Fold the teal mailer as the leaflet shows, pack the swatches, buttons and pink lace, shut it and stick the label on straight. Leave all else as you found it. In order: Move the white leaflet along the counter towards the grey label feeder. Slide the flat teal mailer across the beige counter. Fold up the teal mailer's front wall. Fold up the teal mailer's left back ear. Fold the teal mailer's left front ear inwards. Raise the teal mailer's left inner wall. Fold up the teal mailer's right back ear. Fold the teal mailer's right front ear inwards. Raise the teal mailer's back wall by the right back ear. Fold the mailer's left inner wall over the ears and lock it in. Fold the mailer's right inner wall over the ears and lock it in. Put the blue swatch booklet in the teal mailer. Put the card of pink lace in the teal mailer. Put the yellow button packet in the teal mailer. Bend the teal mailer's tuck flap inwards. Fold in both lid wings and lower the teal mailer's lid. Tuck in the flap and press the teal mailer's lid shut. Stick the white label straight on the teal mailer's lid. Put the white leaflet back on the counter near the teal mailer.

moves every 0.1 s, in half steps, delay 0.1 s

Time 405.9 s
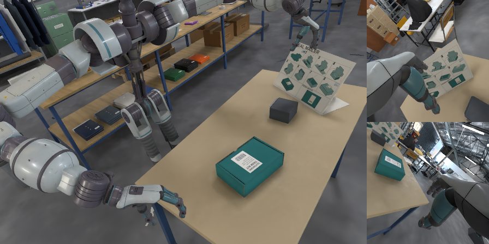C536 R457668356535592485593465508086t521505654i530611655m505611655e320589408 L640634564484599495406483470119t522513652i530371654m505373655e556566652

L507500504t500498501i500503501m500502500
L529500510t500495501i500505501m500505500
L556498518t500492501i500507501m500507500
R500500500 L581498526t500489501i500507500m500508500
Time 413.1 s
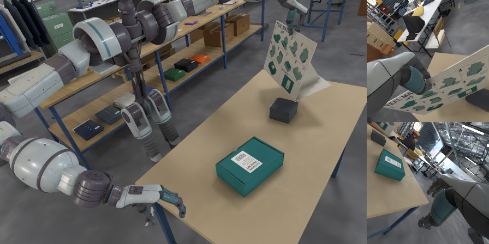C536 R457668356535592485593465508086t521505654i530611655m505611655e320588408 L619613566488599500401488492000t521451653i529433654m505432653e545571666

L395498473498524504500
L395498468500522504500
L398498461501522503500
L407500459499520502500
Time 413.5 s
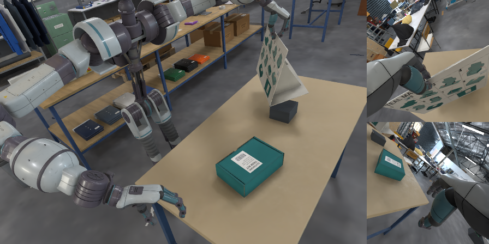C536 R457668356535592485593465508086t521505654i530611655m505611655e320588408 L599612561487599501401487507000t521451653i529433654m505432653e542573670

L415500456498516504500
L421502453500514504500
L425500450501514503500
L426500446499514502500
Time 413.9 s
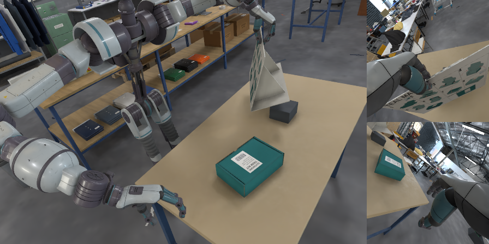C536 R457668356535592485594465508086t521505654i530611655m505611655e320588408 L579613551487599503403487520000t521451653i529433654m505432653e543572668

L428500443499512502500e534468461
L432500440499510502500e536458451
L427498436499510502500
L429500437500510500500
